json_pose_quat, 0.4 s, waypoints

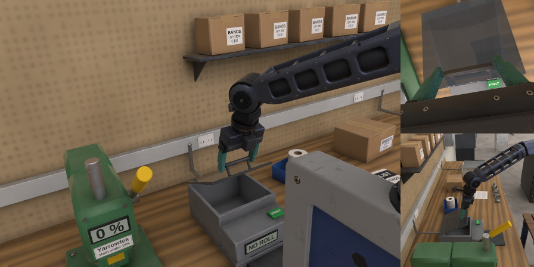R -20 779 1113, 0 30 -95, 100 0 0, 92. Camera -429 153 1508, 40 84 -37, 88 -46 -8
{"arm": {"position": [-0.020, 0.779, 1.113], "rotation": [0.108, -0.698, -0.700, -0.105], "gripper": 0.092}}

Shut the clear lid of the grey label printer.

{"arm": {"position": [-0.019, 0.749, 1.048], "rotation": [0.081, -0.702, -0.704, -0.078], "gripper": 0.082}}
